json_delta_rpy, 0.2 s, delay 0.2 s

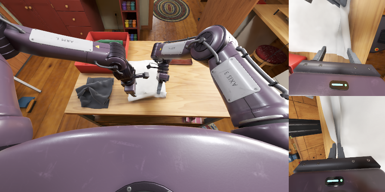R 428 -91 31, -70 14 -70, 71 0 -70, 5. L 421 57 75, 18 -14 -97, -98 0 -18, 70. Base. Head 0 63. Camera 99 1 604, 46 0 -89, 0 -100 0

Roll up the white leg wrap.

{"left": {"position": {"x": -7.5, "y": 0.2, "z": -2.6}, "rotation": {"roll": 0.0, "pitch": -2.6, "yaw": 0.0}, "grip": 0.61}}
